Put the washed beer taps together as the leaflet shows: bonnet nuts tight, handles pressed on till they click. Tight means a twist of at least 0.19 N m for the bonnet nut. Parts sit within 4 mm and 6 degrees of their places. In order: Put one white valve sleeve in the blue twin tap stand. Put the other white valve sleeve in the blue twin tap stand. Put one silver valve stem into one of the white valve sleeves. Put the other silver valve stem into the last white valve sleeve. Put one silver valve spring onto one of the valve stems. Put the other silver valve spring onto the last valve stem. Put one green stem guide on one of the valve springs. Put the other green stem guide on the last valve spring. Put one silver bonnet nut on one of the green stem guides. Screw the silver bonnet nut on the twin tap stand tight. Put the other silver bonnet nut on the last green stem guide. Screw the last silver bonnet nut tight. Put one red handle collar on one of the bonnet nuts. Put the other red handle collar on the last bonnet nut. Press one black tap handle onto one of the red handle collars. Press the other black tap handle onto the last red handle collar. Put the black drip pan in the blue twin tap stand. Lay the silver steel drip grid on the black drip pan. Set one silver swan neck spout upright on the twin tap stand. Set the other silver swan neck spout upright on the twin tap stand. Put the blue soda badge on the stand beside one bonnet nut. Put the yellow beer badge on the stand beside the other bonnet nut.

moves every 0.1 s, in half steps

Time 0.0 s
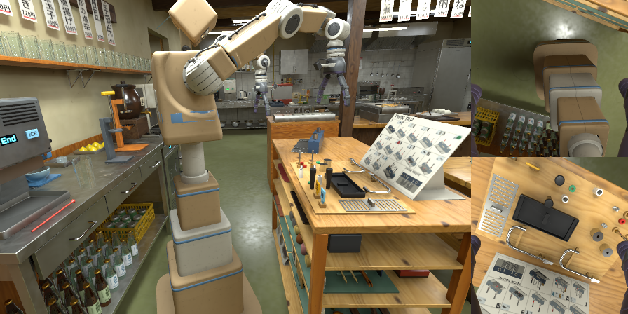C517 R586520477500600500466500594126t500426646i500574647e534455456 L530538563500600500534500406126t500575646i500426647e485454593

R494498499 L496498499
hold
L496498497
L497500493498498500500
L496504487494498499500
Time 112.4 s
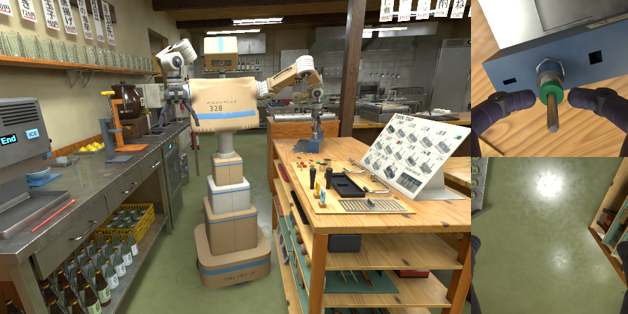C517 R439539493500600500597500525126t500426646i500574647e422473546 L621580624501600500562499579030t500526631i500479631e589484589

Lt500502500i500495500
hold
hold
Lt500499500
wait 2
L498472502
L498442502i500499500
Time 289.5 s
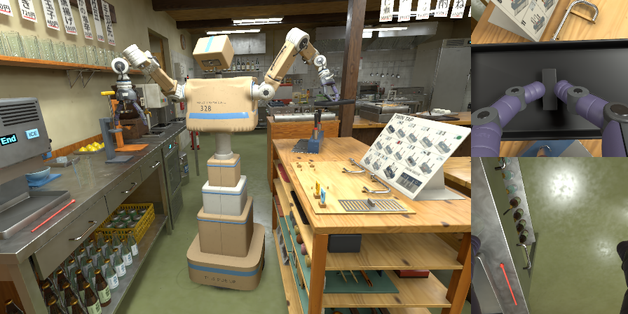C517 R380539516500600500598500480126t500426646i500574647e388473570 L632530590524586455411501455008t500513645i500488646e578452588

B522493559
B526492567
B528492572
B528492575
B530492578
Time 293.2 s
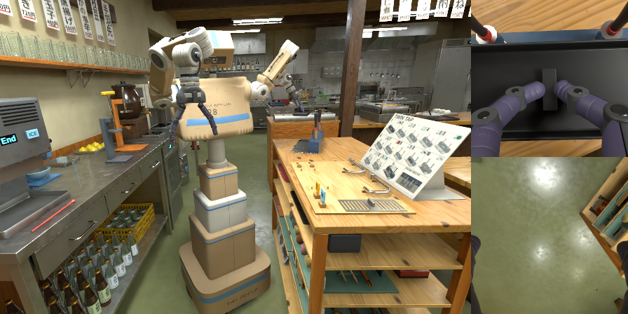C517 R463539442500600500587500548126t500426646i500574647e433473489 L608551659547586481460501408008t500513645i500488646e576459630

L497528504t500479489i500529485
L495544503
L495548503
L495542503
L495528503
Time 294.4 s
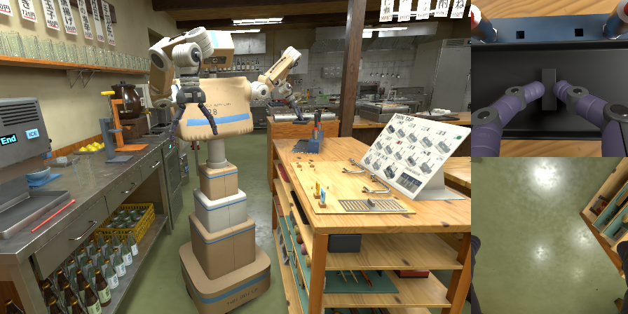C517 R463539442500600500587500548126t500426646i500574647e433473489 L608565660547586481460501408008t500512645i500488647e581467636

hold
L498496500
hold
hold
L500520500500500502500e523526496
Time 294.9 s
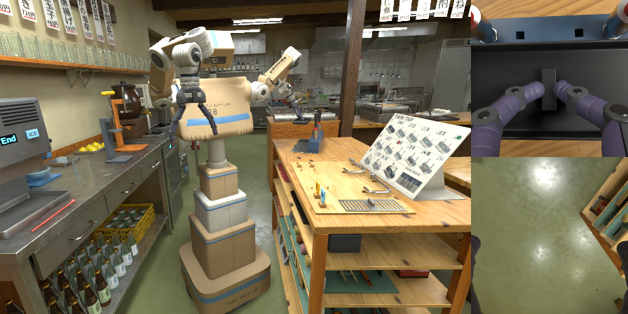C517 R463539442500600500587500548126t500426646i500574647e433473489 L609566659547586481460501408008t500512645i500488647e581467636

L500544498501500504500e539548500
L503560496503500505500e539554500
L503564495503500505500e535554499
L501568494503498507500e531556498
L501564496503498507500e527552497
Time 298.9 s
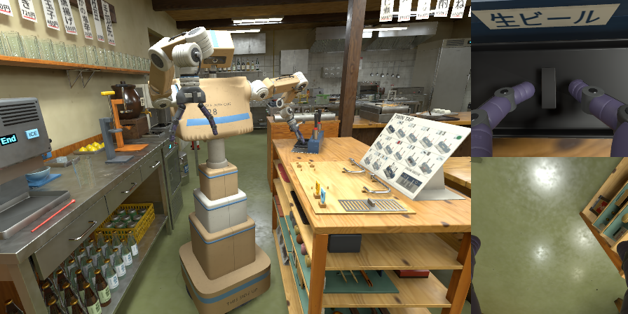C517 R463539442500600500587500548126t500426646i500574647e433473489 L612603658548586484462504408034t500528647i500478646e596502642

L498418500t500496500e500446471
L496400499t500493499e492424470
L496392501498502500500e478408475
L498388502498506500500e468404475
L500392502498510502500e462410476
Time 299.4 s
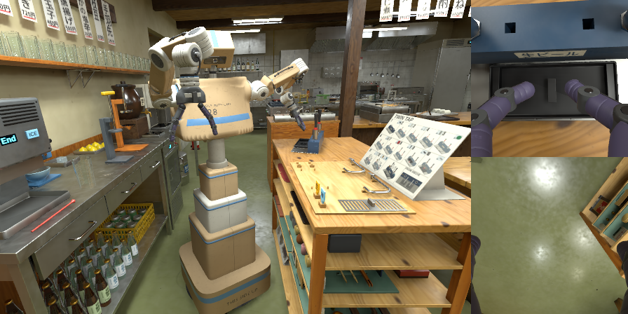C517 R463539442500600500587500548126t500426646i500574647e433473489 L612577658548586483460504408028t500523646i500478646e592482635

L502390498498514502500e454410475
L506390489498520502500e451418470
L511398476498522502500e448426465
L523410458498524502500e453438460
L533424439498524502500e469458453
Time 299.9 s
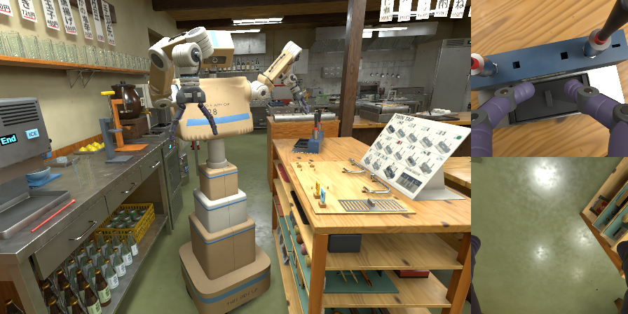C517 R463539442500600500587500548126t500426646i500574647e433473489 L615550651543586474445502417028t500522646i500478646e578460626

L539448426500524502500e486478446
L544466413500524502500
L544482411498522502500e496494456
L544490411498518502500e493492466
L538496422498514500500e498498469
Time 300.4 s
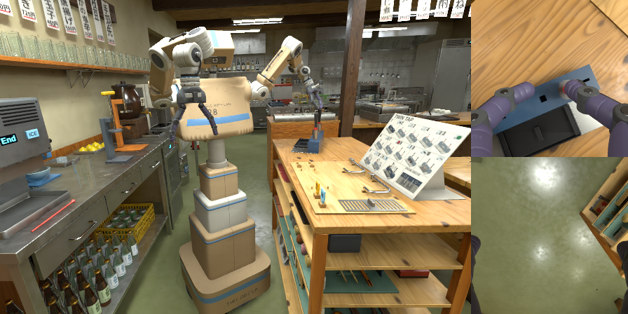C517 R463539442500600500587500549126t500426646i500574647e433473489 L628542628534587465429500430028t500522646i500478646e576456613

L529502436498508498500
L518508459498504498500
L509510477498502500500
L502506492
hold
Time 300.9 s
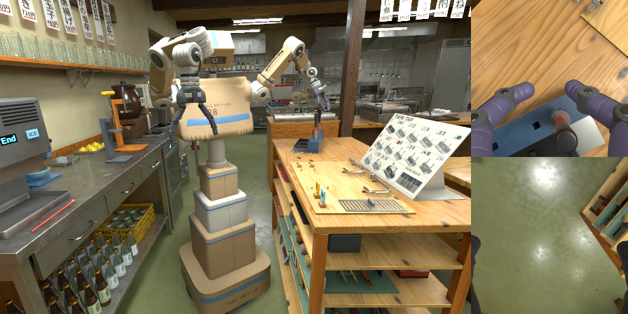C517 R463539442500600500587500548126t500426646i500574647e433473489 L633545617533587463425500433028t500522646i500478646e578458608

hold
hold
B501500498
B505500490
L498496500 B509500479
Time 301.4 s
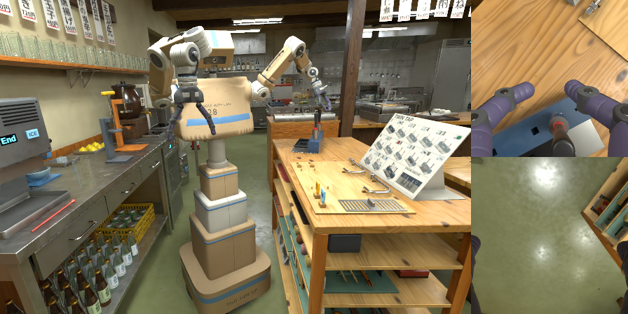C517 R460539441500600500589500547126t500426646i500574647e433473489 L634545613532587462424499435028t500522646i500478646e579458606

B514500467
B519500457
B523500448
B526499439
B529499432
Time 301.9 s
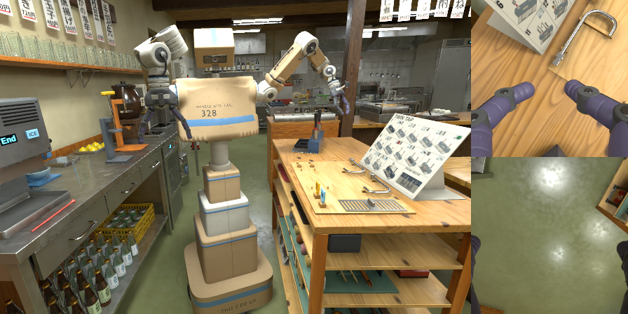C517 R438539434500600500596500529126t500426646i500574647e421473486 L642545568524587457413500451028t500522646i500478646e585458576

B531499428
B533498424
B534498423
B534499422
B532499426
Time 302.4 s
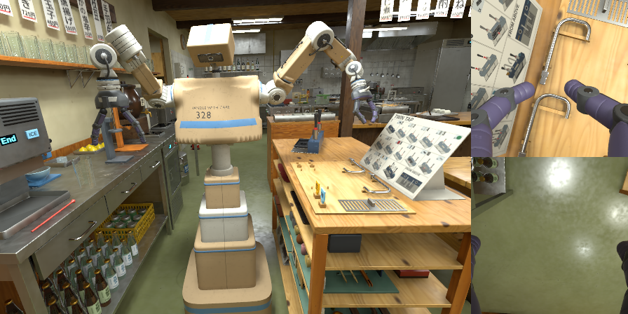C517 R403539431500600500600500500126t500426646i500574647e402473486 L637544501511587452402500478028t500522646i500478646e585458525

B531498429
B529499433
B525499442
B523499448
B518500459
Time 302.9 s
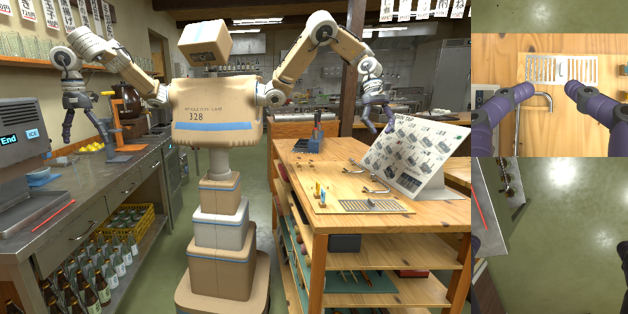C517 R376539436500600500597500477126t500426646i500574647e386473491 L619544452499587451400500501028t500522646i500478646e574458485

B513500469
B508500481
B504500491
hold
hold
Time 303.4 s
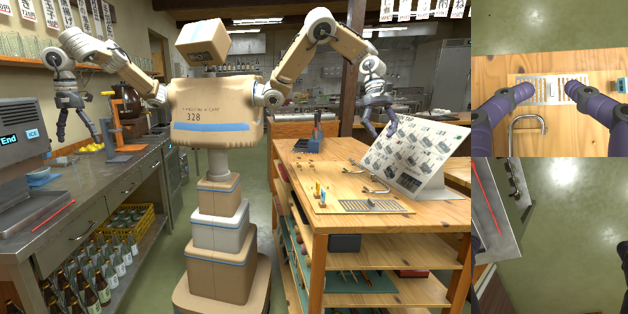C517 R370539438500600500596500472126t500426646i500574647e382473493 L614544442497587451400500506028t500522646i500478646e569458475

hold
hold
hold
hold
hold
L497518504
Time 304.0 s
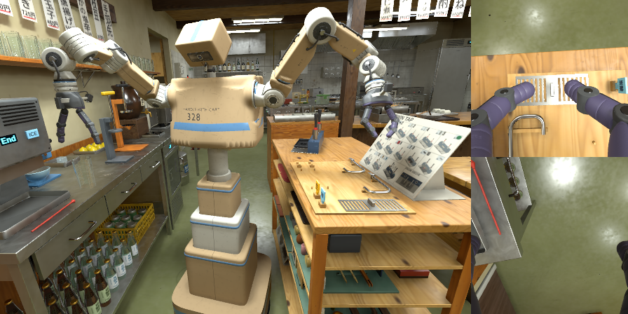C517 R370539438500600500596500472126t500426646i500574647e383473492 L614544442497587451400500505028t500522646i500478646e569458475

L497542504
L498566502
L498580502
L497590504
L497590505
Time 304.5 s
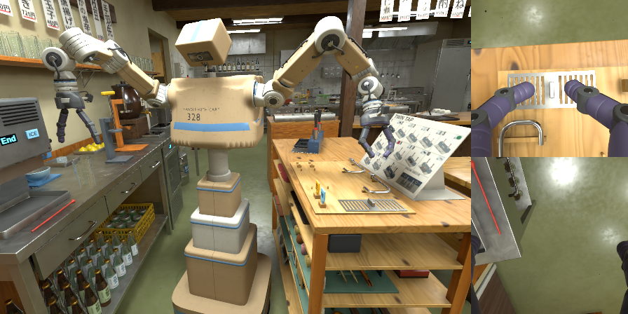C517 R371539438500600500596500472126t500426646i500574647e383473492 L614564442497587451400499506028t500522646i500478646e577468469

L495590505e541550490
L495584505
L497568504
L498552502
L497536504
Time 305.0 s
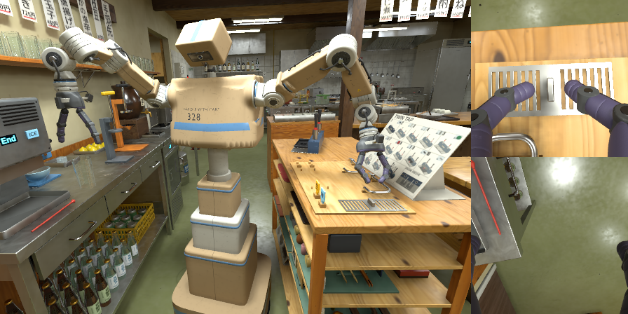C517 R370539438500600500596500472126t500426646i500574647e382473492 L614586442497587451400499506028t500522646i500478646e587481467

L499522504
L499510504
hold
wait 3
L498496502
hold
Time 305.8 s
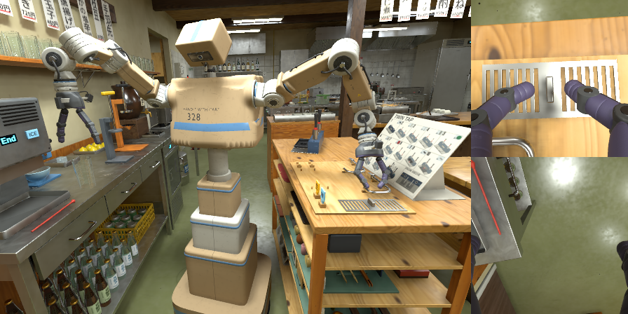C517 R370539438500600500596500472126t500426646i500574647e382473492 L613589442497587451400500505028t500522646i500478646e588483467

hold
hold
L500514502498500500500
L500532502
L500540502
L502540502
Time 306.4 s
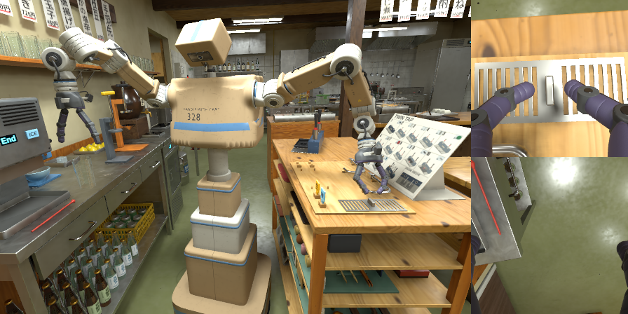C517 R371539438500600500596500472126t500426646i500574647e383473492 L614596442497586450400500505028t500522646i500478646e591488467

L499536504
L497530504
L497522504
L499512504
L499504504
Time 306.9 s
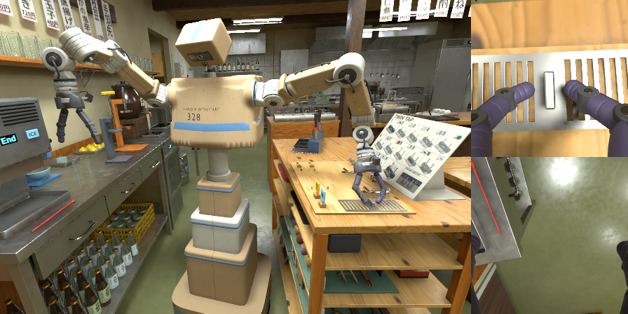C517 R370539438500600500596500472126t500426646i500574647e382473492 L614604442497586450400500505028t500522646i500478646e594494469

hold
hold
Lt500494500i500505500
hold
Lt500494500i500505500
Lt500494500i500505500
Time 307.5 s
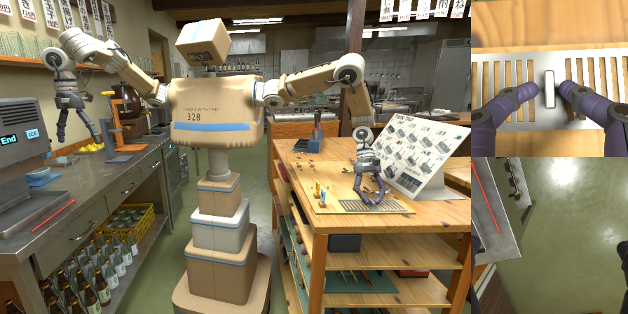C517 R370539438500600500596500472126t500426646i500574647e382473492 L614604442497587450400500505018t500517646i500482646e594494469

Lt500494500i500505500
Lt500494500i500505500
Lt500499500i500505500
Li500505500
L500498502t500494497i500506497
Lt500485493i500517491
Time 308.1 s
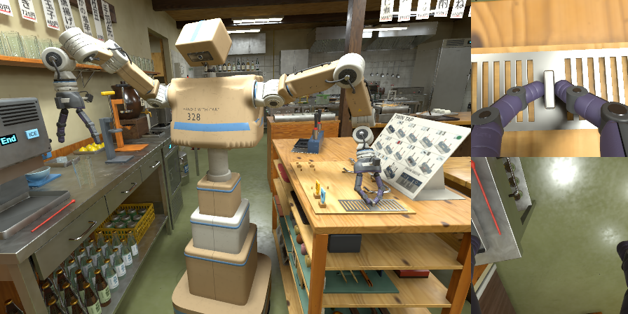C517 R370539438500600500596500472126t500426646i500574647e383473492 L614604442497587450400500505007t500512646i500489647e595494469

Lt500478489i500526485
Lt500478489i500528484
hold
hold
L501470504i500529484
L504442509e481460494
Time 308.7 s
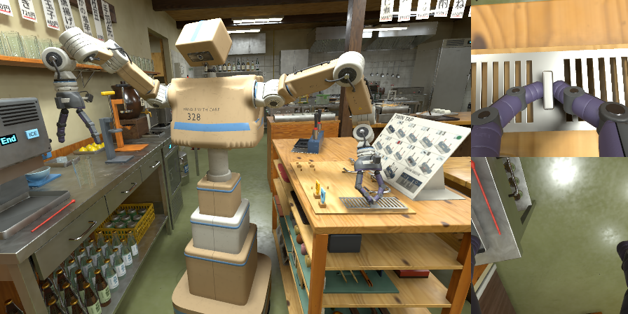C517 R371539438500600500596500472126t500426646i500574647e382473492 L614601442497587450400500505004t500509646i500489646e594493468

L507418514498498500500e474446497
L513402519498494500500e467438500
L514398521500494500500
L515400519500494500500
L515402519498492500500
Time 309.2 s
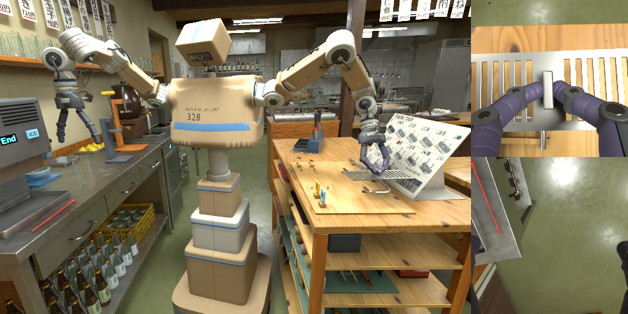C517 R370539438500600500596500472126t500426646i500574647e383473492 L618575447501586450400501500004t500509646i500489646e585477468

L516402520498490500500
L516400522498490502500
L514400521498492502500e471450525
L514400521498492500500e472452529
L514402521500494500500e472456529
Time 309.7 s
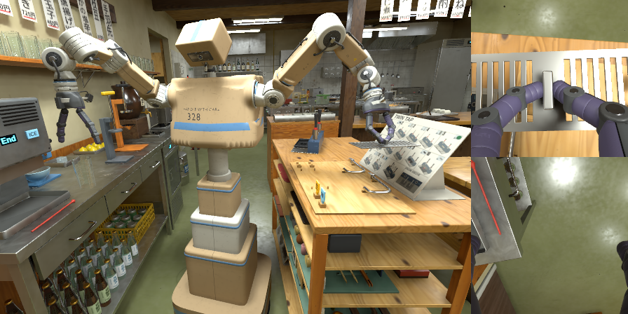C517 R370539438500600500596500472126t500426646i500574647e382473492 L623549452505586449400500491004t500509646i500489646e576463474

L515412519500496500500e478464530
L511426516500496500500e483468535
L510444512e484470538
L504460509e490480529
L501478506
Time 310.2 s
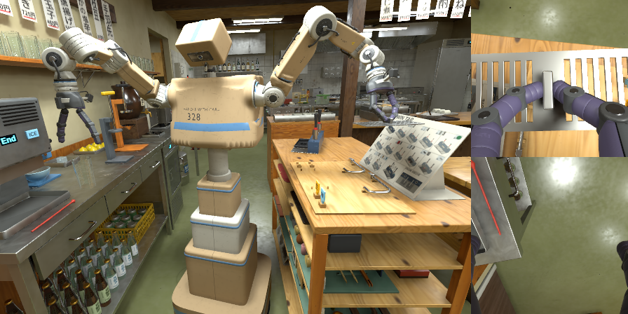C517 R370539438500600500596500472126t500426646i500574647e383473492 L625534455506586449401500489004t500509646i500489646e571454484

hold
hold
hold
hold
B499500505
B497500513
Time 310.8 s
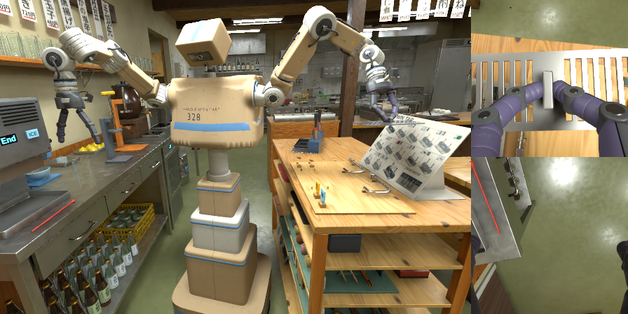C517 R371539438500600500596500473126t500426646i500574647e383473492 L626534456506586449401500488004t500509646i500489646e572454485

B495500522
B493499531
B491499540
L497494504 B489499548
B487499556
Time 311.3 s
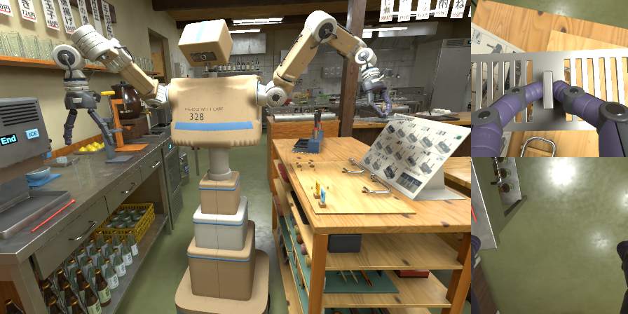C517 R386539430500600500599500486126t500426646i500574647e390473485 L636534481513586450403500475004t500509646i500489646e578454503

B485499561
B484498566
B483498572
B482498577
B482498580
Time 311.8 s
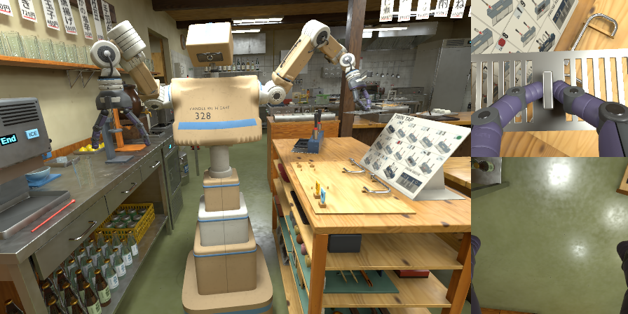C517 R417539420500600500599500512126t500426646i500574647e407473474 L645534534525586455413500451004t500509646i500489646e584454540

B481497581
B481497581
B481498580
B482498578
B483498573
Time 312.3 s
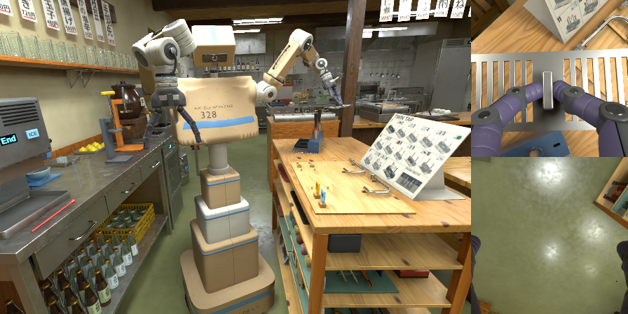C517 R455539419500600500591500541126t500426646i500574647e429473468 L639534597537586465431500427004t500509646i500489646e579454584

Lt500480490i500530483 B484498571
B485498566
B486499559
B488499551
B489499545
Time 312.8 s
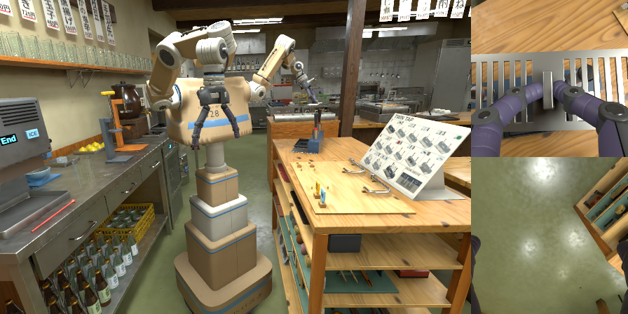C517 R485539426500600500578500562126t500426646i500574647e448473467 L620534643545586475451500413004t500509646i500489646e565454616

B492499535
B494499527
B496500519
B498500509
hold
